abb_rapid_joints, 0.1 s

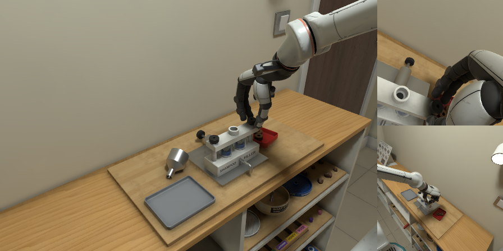R joints 10 -9 127 -9 29 -6, 554 -65 149, -1 0 -100, 98 -18 -1, 34, tips 21 39 177, 33 94 178, 9 94 178, -14 57 94, -30 55 84. Torso joints 504. Base. Camera 63 507 577, 70 -49 -52, -59 -81 -4
MoveAbsJ [9.7,-8.7,126.8,-8.7,29.3,-5.9], vmax, fine, tool0;
g_MoveTo 33.6;
Set_thumb [21.3,39.0,176.6];
Set_index [33.3,94.0,177.8];
Set_middle [9.1,93.9,177.7];
Set_ring [-14.3,57.2,93.5];
Set_little [-30.4,55.3,84.5];
Set_torso [503.6];
Set_base [0.0,0.0,0.0];

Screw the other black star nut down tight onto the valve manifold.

MoveAbsJ [13.0,-7.8,125.8,7.2,30.9,-30.9], vmax, fine, tool0;
g_MoveTo 33.2;
Set_thumb [21.5,39.1,176.6];
Set_middle [9.1,93.1,177.6];
Set_ring [-14.4,57.3,93.2];
Set_little [-30.0,55.4,84.1];
